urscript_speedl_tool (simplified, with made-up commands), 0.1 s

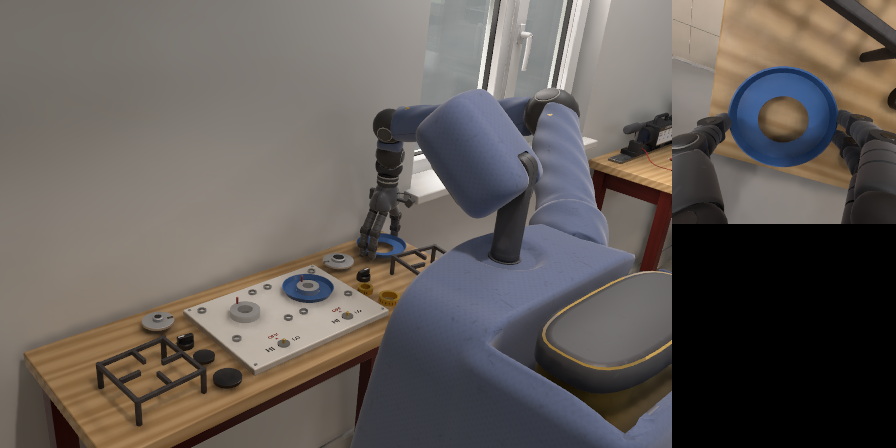R 181 853 1777, 0 100 1, -54 0 -84, 135, tips 0 -80 177, 15 77 178, -15 77 179. Base. Camera 871, 2 41 91, 100 -6 0

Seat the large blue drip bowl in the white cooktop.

speedl(in_tool([-0.017, 0.114, -0.203, 0.00, 0.00, 0.00]), a=5)
rq_move(54)
set_thumb([0.000, 0.000, 0.000])
set_index([0.000, 0.000, 0.000])
set_middle([0.000, 0.000, 0.000])
set_base([0.000, 0.000, 0.00])
